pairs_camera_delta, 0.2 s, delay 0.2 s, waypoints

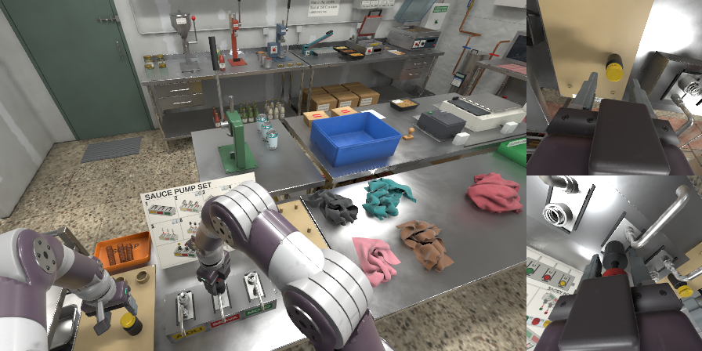R -141 333 764, 0 76 65, -44 58 -68, 51. L -404 390 696, 0 76 65, 95 -19 23, 58. Base. Camera 1699, 0 -76 -65

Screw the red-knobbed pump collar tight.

R: position x=+0 y=-4 z=-3 rotation rx=-0.3 ry=-23.5 rz=-20.1 grip=-6 | L: position x=+0 y=+0 z=+0 | base forward=+0 left=+0 turn_left=+0.0
